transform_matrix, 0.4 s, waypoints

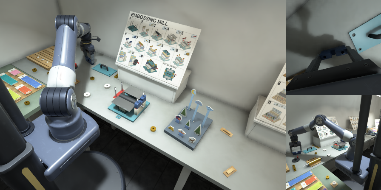R 565 381 18, 0 0 -100, -23 -97 0, 84. Base. Camera -202 -535 702, 65 38 -66, 54 -84 5
matrix: 0.973 -0.231 0.000 0.565 -0.231 -0.973 0.004 0.381 -0.001 -0.004 -1.000 0.018; gripper: 0.084
base: 0.000 0.000 0.000

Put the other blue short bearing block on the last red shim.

matrix: 0.970 -0.244 -0.001 0.564 -0.244 -0.970 0.003 0.379 -0.002 -0.003 -1.000 0.031; gripper: 0.073
